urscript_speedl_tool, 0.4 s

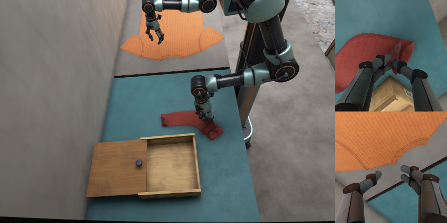R -188 861 1070, 0 100 0, 84 0 -54, 42, tips 0 -30 146, 12 29 147, -12 29 147. L 72 931 518, 13 98 -13, 70 -19 -69, 0, tips 0 11 146, 12 -5 148, -12 -4 147. Base. Camera 1013, -11 85 52, 99 13 0

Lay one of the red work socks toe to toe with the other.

speedl(in_tool([0.001, -0.002, 0.001, 0.00, 0.00, 0.00]), a=5) # right
rq_move(171) # right
set_thumb([0.000, 0.000, 0.000]) # right
set_index([0.000, 0.000, 0.000]) # right
set_middle([0.000, 0.000, 0.000]) # right
speedl(in_tool([-0.009, -0.137, 0.051, -0.22, 0.03, -0.15]), a=5) # left
rq_move(255) # left
set_thumb([0.000, 0.000, 0.000]) # left
set_index([0.000, 0.000, 0.000]) # left
set_middle([0.000, 0.000, 0.000]) # left
set_base([0.000, 0.000, 0.000])
